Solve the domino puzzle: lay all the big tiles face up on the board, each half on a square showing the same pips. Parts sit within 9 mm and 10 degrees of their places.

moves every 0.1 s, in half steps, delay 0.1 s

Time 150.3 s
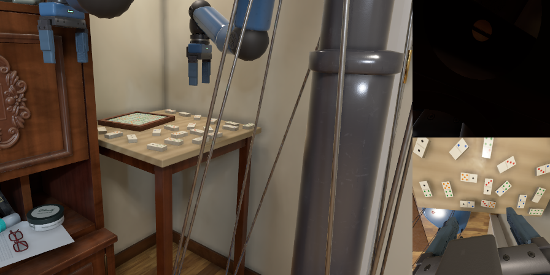C515 R492530526500600500540500592094e524495457 L411511453500600500540500592094e455477391

hold
R497502490500504500500 L504508494
R490504475500508500500 L509522485500500500460
R485510451500514500500 L518532473500498500460
R481516429500520500500 L526534462500496500460
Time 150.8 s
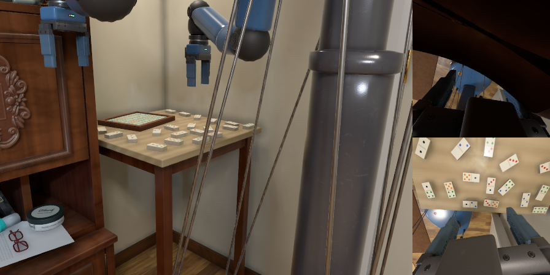C515 R491530523500600500544500590094e525495455 L412514451500600500540500592094e456479389

R482520407500528500500 L535536450
R485522391500532500500 L540536443500498500460
R492524384500534502500 L542534441500496500470
R504524383498534502500 L542530439500496500500
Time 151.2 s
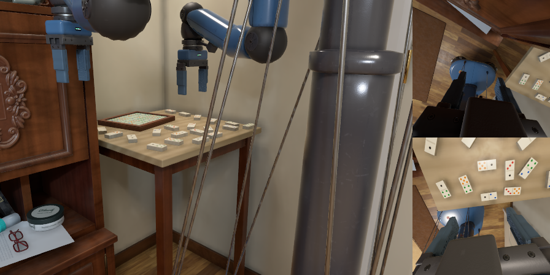C515 R487535501501600501562499578094e532496442 L420522439500600500537500593050e463486379

R516524385498534500500 L542526441500496500500
R526524386500534500500 L540524441500496498500
R541522389500534502500 L540520441500496498500
R553518394498536502500 L542516441498496500500
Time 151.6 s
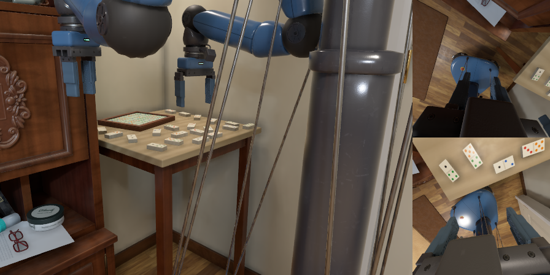C515 R491540476501600501580499559094e550492428 L429528426500600501534499594041e473493366

R564514404498534500500 L542512441498496500500
R572510415498532500500 L542510441
R568508435498528502500 L540508443500496500500
R555504456498522500500 L538504445
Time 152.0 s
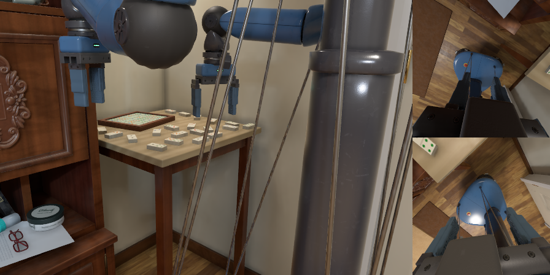C515 R506543456500600500593500537094e575481423 L438530413500600500532500595041e482496353

R536502474500514500500 L533502454
R517500487500506500500 L524502464500498498500
L515502479
L505502492
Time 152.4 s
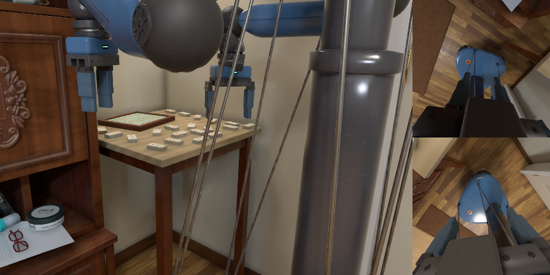C515 R513544451500600500596500529094e587473425 L445531403500600501530499595041e490496342

L502502498
R500500500
hold
hold
B500500499
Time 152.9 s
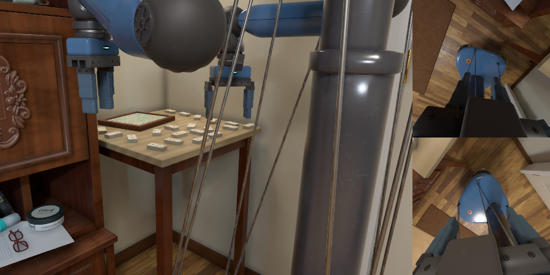C515 R513544451500600500596500529094e587473424 L445531403500600500530500595041e491496341

B501499494
B502497486
B504494476
B505491467
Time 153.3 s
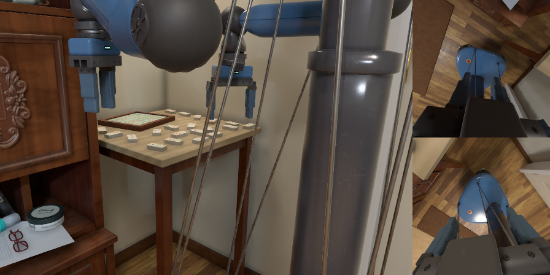C515 R514543452500600500597500526094e588473424 L446531406500600501533499594041e490496343

B506489458
B507488450
B509486443
B510484436
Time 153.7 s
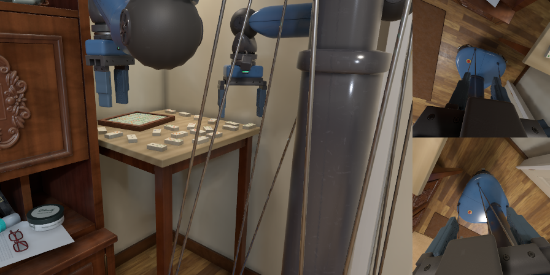C515 R523544459500600500599500513094e591473421 L449531423501600500546500589041e484496353

B510483431
B510482427
B510481424
B511481422
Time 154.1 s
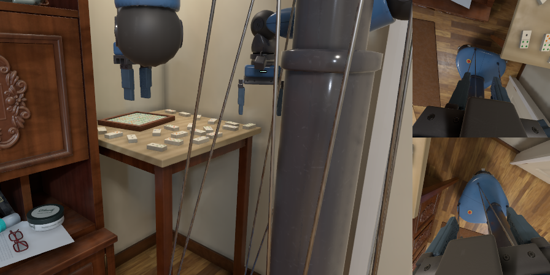C515 R538544467500600500600500491094e596473416 L457531448501600500564499577041e477496371

B511481421
B511481422
B510481424
B510482426
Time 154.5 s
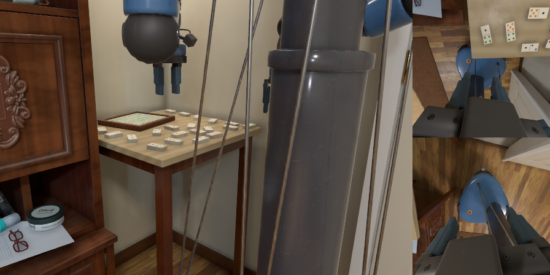C515 R556544472500600500594500467094e600473408 L473531473501600500580500559041e474496394

B510483430
B510484436
B509485441
B507487448
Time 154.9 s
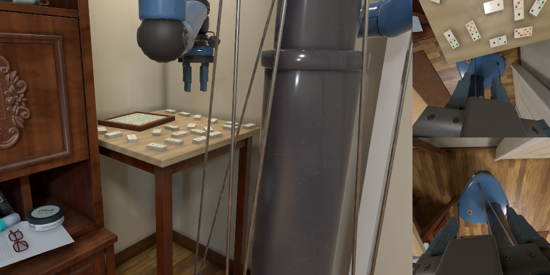C515 R573544473500600500585500448094e602473400 L492531491500600500591500541041e476496414

B506490456
B505492465
B504494473
B503496482
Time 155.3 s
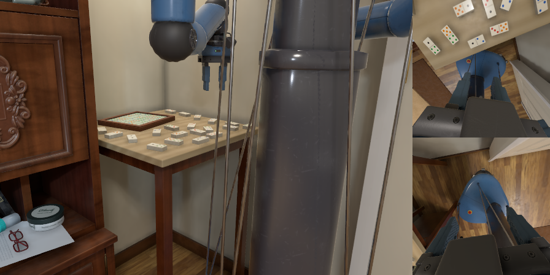C515 R583544471500600500578500437094e603473395 L505531500500600500596500529041e479496427

hold
hold
hold
hold
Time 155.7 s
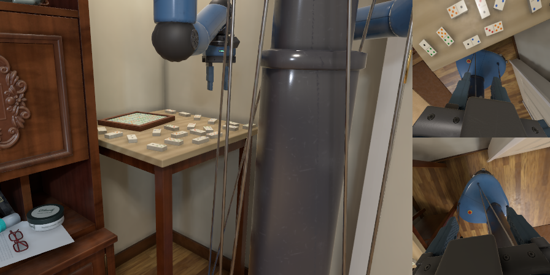C515 R584544471500600500577500436094e603473394 L507531501500600500596500527041e480496429

hold
hold
hold
R500506500 L500506500
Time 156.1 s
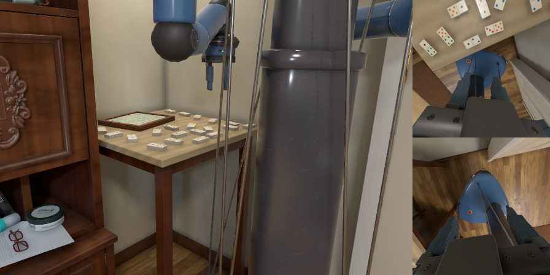C515 R584544471500600500577500436094e603473394 L507531501501600500596500527041e480496429

R500518500e500518500 L500518500e500518500
R500530500e500536500 L500530500e500536502
R500542500e500544500 L500542500e500544500
R500550500e500542502 L500550500e500542498
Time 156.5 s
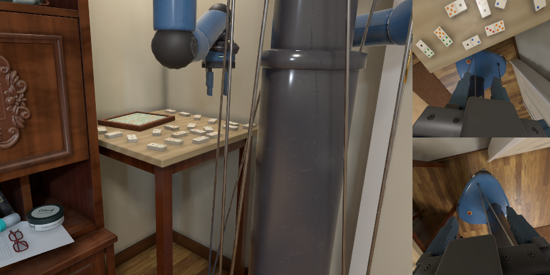C515 R584549471500600500577500436094e603477394 L507536501501600500596500527041e480500429

R500550500e500542502 L500550500e500540496
R500542500e500540500 L500542500e500540498
R500538500e500540500 L500538500e500540500
R500538500e500540500 L500538500e500540500
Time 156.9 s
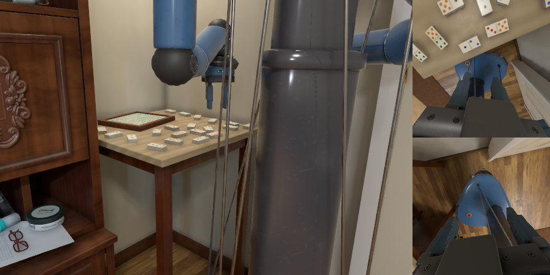C515 R584560471500600500577500436094e603486395 L507547501501600500596500527041e480509429

R500540500e500540500 L500540500e500540500
R500538500e500540500 L500538500e500540500
R500538500e500540500 L500538500e500540500
R500538498e500540500 L500538500e500540500
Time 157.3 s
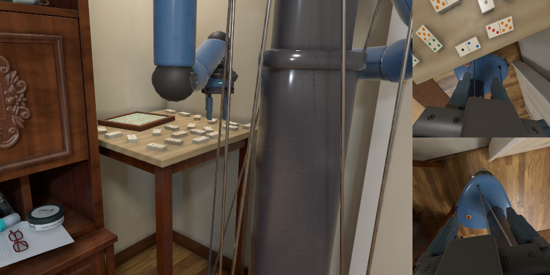C515 R584568471500600500577500436094e603495395 L507556501501600500596500527041e480518429

R500534498e500540498 L500534500e500540502
R500524500e500536498 L500524500e502538504
L500510500
hold
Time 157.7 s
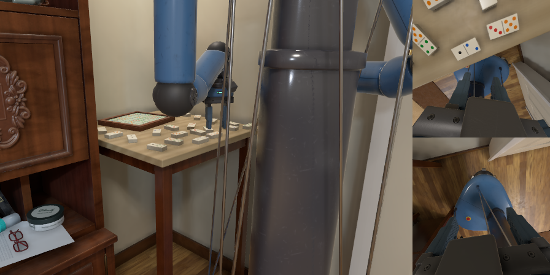C515 R584575471500600500577500436094e603504394 L507563501500600500596500527041e480526429

hold
hold
hold
L484502493500492500500
L463504488500482502500
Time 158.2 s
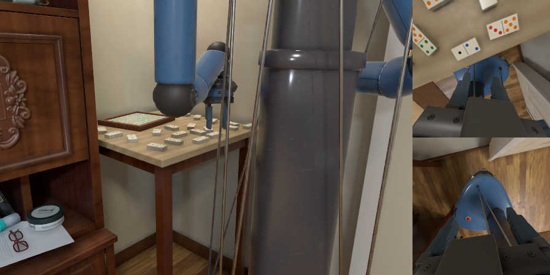C515 R584575471500600500577500436094e603504394 L507562501501600500596500527041e480527429

L437506480500468502500
L416508472500456500500
L398510467500448500500
L387510463500442500500
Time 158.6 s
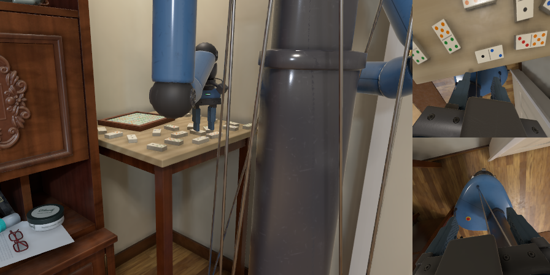C515 R584575471500600500577500436094e603504394 L494564497500600500588500548041e480526421

L387512461500442502500
L393512463500446502500
L412512472500456502500
L434512478500466502500
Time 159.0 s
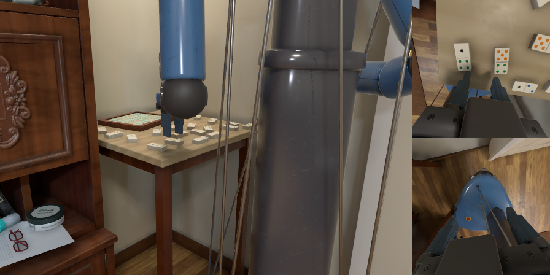C515 R584575471500600500577500436094e603504394 L470566489501600500559499580041e488524413

L463510488498480502500
L486504497
L496500500
L498500500
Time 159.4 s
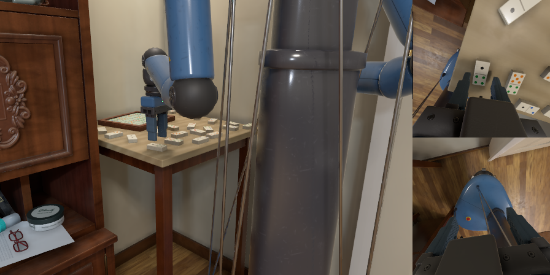C515 R584575471500600500577500436094e603504394 L461568486501600500545500589041e491524414

hold
hold
L500512500
L498522500502498500495
L498524498
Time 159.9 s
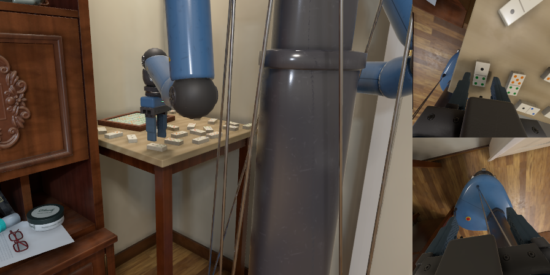C515 R584575471500600500577500436094e603504394 L461569486500600500546500589041e491524414

L500522500
L500518500
L500510500500500502488
hold
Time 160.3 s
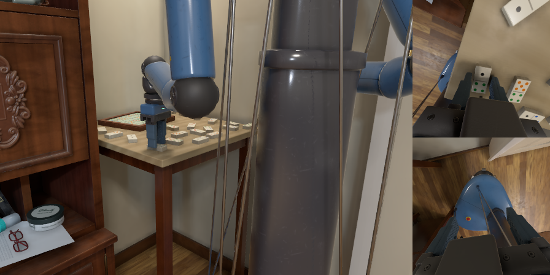C515 R584575471500600500577500436094e603504394 L460574486500600500545500589036e492524413

hold
hold
L500500500500500500494
L500488500
R500500500 L500472502500504500500
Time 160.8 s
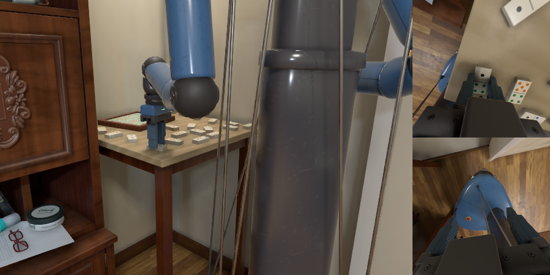C515 R584575471500600500577500436094e603504394 L460574486500600500545500589028e492524412

L499456516500514500500
L496452532500528500500
L492458559500548500500
L491470581498566500500
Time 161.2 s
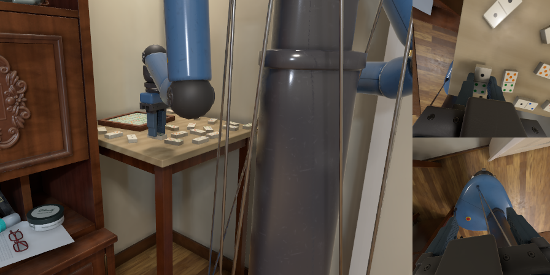C515 R584575471500600500577500436094e603504394 L460565491499600501559500581028e490525417

L490486597498582500500
L489494607500590498500
L487492611502594498500
L487486611502596500500
